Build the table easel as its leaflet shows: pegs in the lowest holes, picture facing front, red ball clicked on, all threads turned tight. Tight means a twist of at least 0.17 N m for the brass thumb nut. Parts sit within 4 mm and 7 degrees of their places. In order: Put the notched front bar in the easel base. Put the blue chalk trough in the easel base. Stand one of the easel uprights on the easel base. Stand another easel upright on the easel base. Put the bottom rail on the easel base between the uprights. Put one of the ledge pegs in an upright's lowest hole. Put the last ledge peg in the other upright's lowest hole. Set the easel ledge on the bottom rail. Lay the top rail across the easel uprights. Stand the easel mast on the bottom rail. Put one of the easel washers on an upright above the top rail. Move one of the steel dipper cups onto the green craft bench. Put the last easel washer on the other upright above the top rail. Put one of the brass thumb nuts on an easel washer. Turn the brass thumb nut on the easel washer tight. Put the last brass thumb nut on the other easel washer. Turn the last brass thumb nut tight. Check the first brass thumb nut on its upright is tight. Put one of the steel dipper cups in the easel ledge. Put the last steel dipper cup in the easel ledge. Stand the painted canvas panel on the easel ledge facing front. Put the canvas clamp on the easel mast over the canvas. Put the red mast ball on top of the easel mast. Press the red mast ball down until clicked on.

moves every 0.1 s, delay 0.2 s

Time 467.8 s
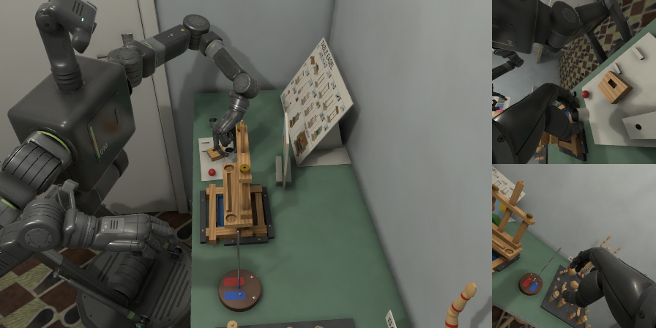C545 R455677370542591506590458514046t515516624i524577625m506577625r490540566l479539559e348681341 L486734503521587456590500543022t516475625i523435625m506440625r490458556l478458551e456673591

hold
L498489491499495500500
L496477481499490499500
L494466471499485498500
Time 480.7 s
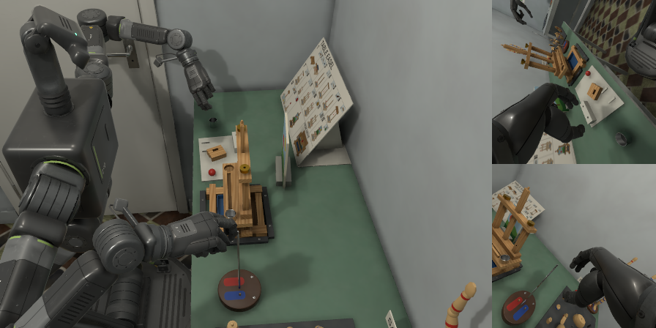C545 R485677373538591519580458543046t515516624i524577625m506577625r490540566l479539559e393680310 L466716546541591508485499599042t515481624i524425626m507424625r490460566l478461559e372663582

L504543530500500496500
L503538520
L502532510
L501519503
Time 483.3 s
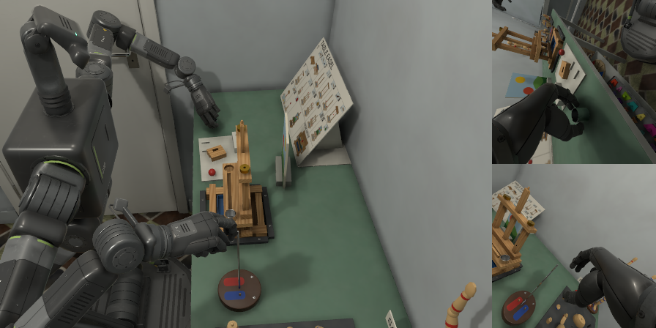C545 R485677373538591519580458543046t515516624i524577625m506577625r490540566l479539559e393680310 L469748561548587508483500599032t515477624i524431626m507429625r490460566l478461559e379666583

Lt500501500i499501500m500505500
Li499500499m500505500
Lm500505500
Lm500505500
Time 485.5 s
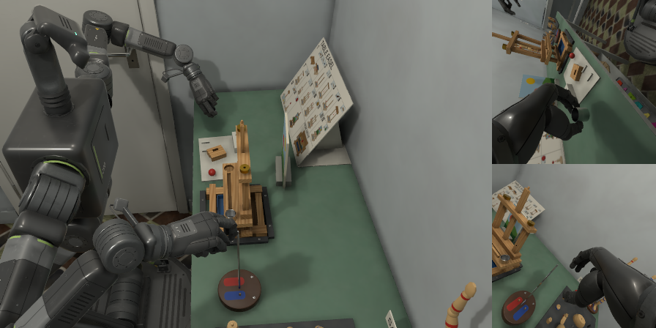C545 R485677373538591519580458543046t515516624i524577625m506577625r490540566l479539559e393680310 L469736561548587508483500599022t514474624i524435625m507438625r490458556l478458551e374665582

L510489454502512497500
L510487448502513497500
L510486446501513497500
L511486447501513497500
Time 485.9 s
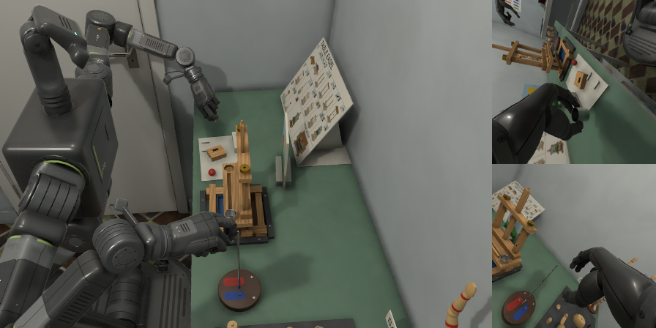C545 R485677373538591519580458543046t515516624i524577625m506577625r490540566l479539559e393680310 L471733549551586504493499600022t514474624i524435625m507438625r490457556l478458551e377665583

L511486448501514497500
L511486447502514497500
L511486448502514497500
L511486447502514496500
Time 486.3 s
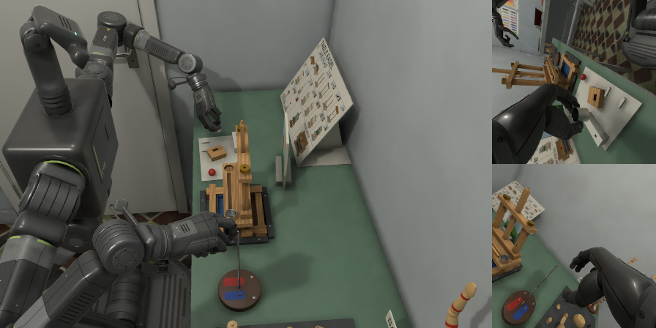C545 R485677373538591519580458543046t515516624i524577625m506577625r490540566l479539559e393680310 L475728528555584497511497599022t514474624i524435625m507438625r490457556l478458551e387667584

L511487447501513497500
L511486447501513497500e549503492
L511486448501513497500
L511486448502514496500
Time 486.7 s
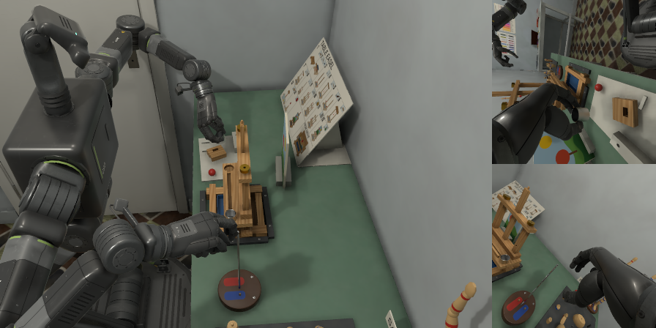C545 R485677373538591519580458542046t515516624i524577625m506577625r490540566l479539559e393680310 L479722507557582489529493595022t514474624i524435625m507438625r490457556l478458551e404670584

L510487448502514497500
L509492456501511497500
L507502467501508498500e534501483
L504507482500505499500t502488497i499508498e520502488
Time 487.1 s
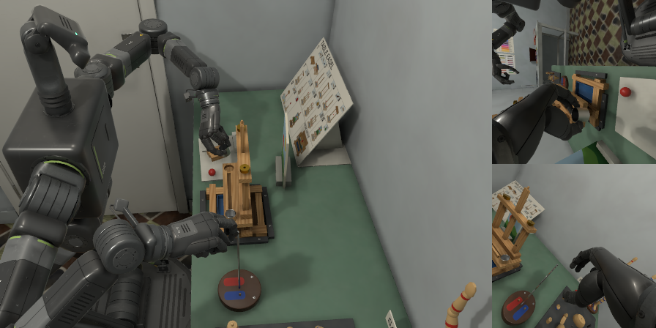C545 R485677373538591519580458542046t515516624i524577625m506577625r490540566l479539559e393680310 L483717486557579480546489588022t514474624i524435625m507438625r490457556l478458551e424670578

L502505493e508500496
hold
L500500501r500499500
hold
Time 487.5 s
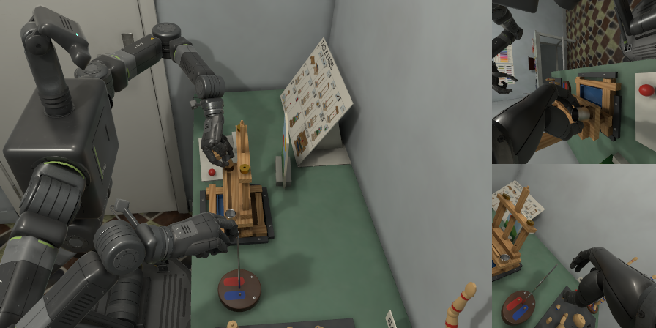C545 R485677373538591520580458542046t515516624i524577625m506577625r490540566l479539559e393680310 L485718476557579476553488584022t515474624i524435625m507439625r490457556l478458551e434671573

hold
hold
L499500501
L499500502t500489498
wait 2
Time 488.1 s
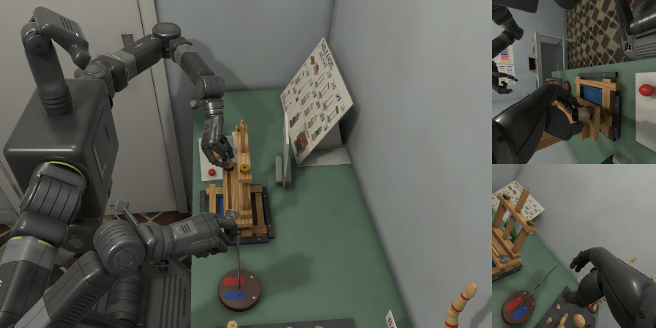C545 R485677373538591519580458542046t515516624i524577625m506577625r490540566l479539559e394681310 L485718477557579476552488584022t515474624i524435625m507439625r490457556l478458551e434671573

hold
hold
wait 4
L501501498502500499500
L502502496504499499500t502488497m500504499
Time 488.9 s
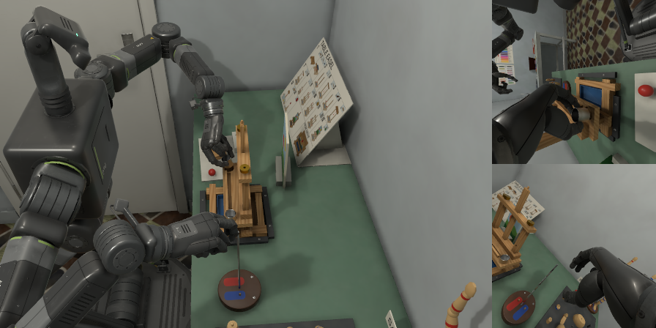C545 R485677373538591519580458542046t515516624i524577625m506577625r490540566l479539559e394681310 L485719477557579476552488584022t514474625i524435625m507439625r490457556l478458551e434671573

L502504496
L501506498501500500500
L498506500
L497504501500500501500
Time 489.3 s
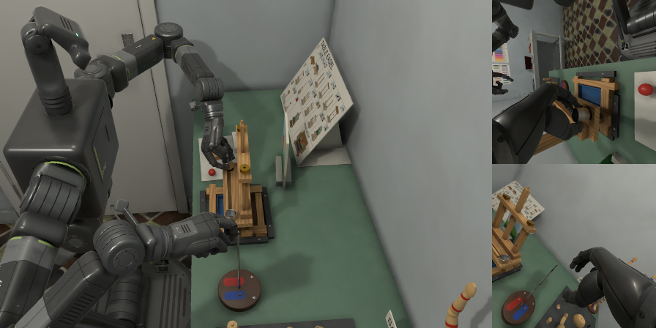C545 R485677373538591520580458542046t515516624i524577625m506577625r490540566l479539559e394681310 L486720476558579479552484584022t515474624i524435625m507438625r490457556l478458551e436670572

L499502501500500505500t501487497
L503502501500500510500t501488497
L505503501499500513500
L506503501499500514500t502488497
